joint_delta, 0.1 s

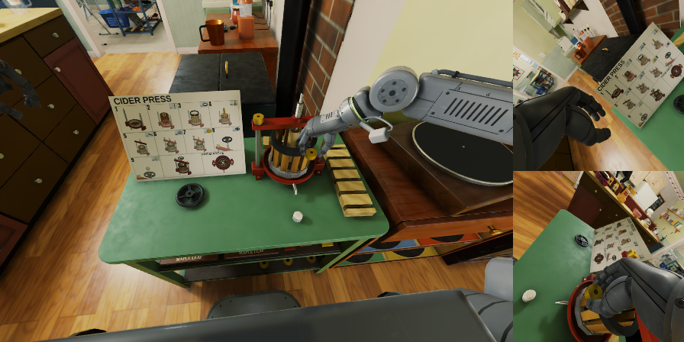R joints 111 68 -107 119 111 -53 -21, 443 -183 199, 0 1 -100, 39 92 1, 22, tips 13 23 104, 18 58 106, 4 57 105, -11 52 102, -23 53 92. L joints 121 80 -91 101 95 -81 11, 480 398 342, 0 0 -100, -98 20 0, 20, tips 12 -23 105, 20 -55 106, 5 -56 105, -8 -33 56, -18 -33 50. Torso joints 616. Base. Head -6 52. Camera 128 -7 540, 62 -6 -78, -10 -99 0

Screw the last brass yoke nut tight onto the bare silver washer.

R511491530380558426429485t501513497i499491498m500496499r500500500l500500500 L500500500500500500500501t500500500i500501500m500500500l500500500 B500500500
